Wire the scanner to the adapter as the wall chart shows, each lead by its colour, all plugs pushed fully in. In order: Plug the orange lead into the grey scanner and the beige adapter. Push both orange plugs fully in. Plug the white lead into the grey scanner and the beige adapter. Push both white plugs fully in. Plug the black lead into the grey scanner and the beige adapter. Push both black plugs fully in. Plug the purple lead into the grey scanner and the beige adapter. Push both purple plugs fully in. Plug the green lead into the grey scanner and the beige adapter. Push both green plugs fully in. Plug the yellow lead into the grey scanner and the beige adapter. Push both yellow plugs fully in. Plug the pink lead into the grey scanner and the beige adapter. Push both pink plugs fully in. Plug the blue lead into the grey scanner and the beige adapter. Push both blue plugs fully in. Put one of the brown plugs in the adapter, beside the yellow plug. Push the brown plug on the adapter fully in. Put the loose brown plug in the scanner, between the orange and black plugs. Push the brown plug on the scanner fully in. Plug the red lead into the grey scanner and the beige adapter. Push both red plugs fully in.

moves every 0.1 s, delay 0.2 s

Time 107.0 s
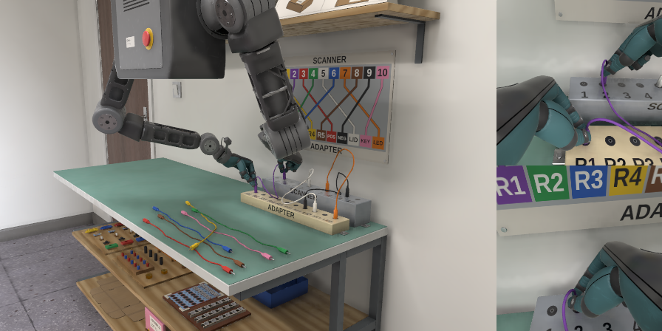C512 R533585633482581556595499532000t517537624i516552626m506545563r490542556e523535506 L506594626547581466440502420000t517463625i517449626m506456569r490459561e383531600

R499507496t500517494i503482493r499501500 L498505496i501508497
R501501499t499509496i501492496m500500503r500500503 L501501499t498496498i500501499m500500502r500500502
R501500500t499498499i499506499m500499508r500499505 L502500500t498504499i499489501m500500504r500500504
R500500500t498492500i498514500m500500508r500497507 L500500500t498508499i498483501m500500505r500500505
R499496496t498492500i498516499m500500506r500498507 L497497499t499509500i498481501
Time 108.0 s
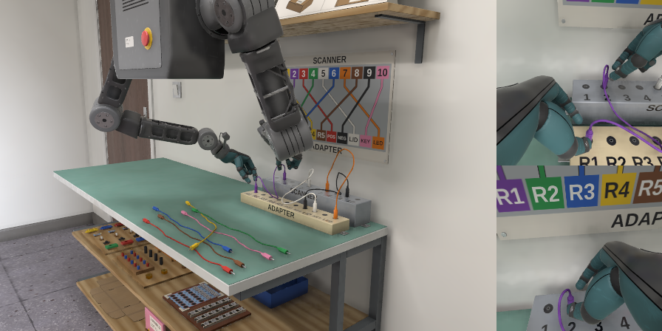C512 R532579628482582554595500532012t515528624i515567625m507543574r490540566e525535504 L502589626546582466440500420013t515472624i515433625m506456574r490459566e381529602

R488490455490498495500 L475484486506502506500
R492500451486497493500e509501473 L478491483509502510500
R495506449483497491500e511499476 L480498480513502514500e491499480
R496508448481496490500 L482503479515503516500e496503478
R496509448481496491500 L482505478516504517500e499506477
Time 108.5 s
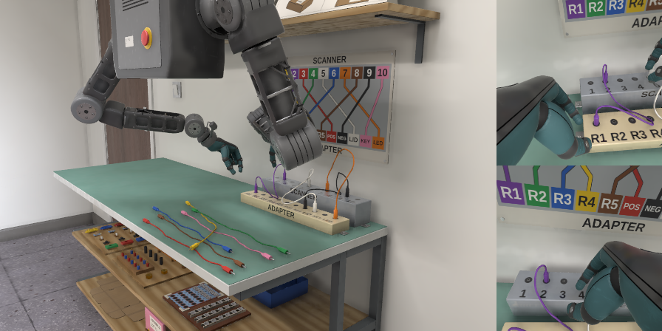C512 R527573605489591539594497535012t515528624i515566625m507543574r490540566e528538489 L488581620535590475438502421012t515472624i515434625m506456574r490459566e369522597

R496509447482496491500 L483505478516503517500e501506477
R496510447481496490500 L483505478516503517500e502506478
R496510448481497490500 L483505478516504517500
R496511449480497490500 L484506480516504517500
R497512448480496489500 L485507480516503517500
